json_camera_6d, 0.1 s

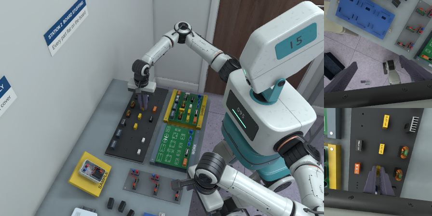R -95 -8 1362, 0 66 75, -97 -19 17, 10. L 120 318 850, 0 66 75, -34 -71 62, 128. Base. Camera 1040, 0 -66 -75
{"right": {"position": [-0.095, -0.008, 1.362], "rotation": [-0.258, 0.727, -0.636, -0.966, -0.194, 0.170], "gripper": 0.010}, "left": {"position": [0.120, 0.318, 0.850], "rotation": [-0.939, 0.259, -0.228, -0.345, -0.709, 0.615], "gripper": 0.128}, "base": [0.000, 0.000, 0.000]}

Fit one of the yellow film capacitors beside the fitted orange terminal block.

{"right": {"position": [-0.095, -0.011, 1.359], "rotation": [-0.258, 0.727, -0.636, -0.966, -0.194, 0.170], "gripper": 0.008}, "left": {"position": [0.120, 0.318, 0.850], "rotation": [-0.939, 0.259, -0.228, -0.345, -0.709, 0.615], "gripper": 0.128}, "base": [0.000, 0.000, 0.000]}
